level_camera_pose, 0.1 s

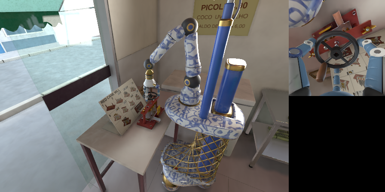R 20 558 907, 0 100 0, -100 0 -10, 113, tips 0 -66 147, 55 32 147, -55 31 147. Base. Camera 772, -2 53 85, 100 4 0
R505639477500600500400500490113t500500500i500500500m500500500 B500500500

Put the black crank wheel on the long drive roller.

R505639476500600500400500490098t500514501i480489500m520490500
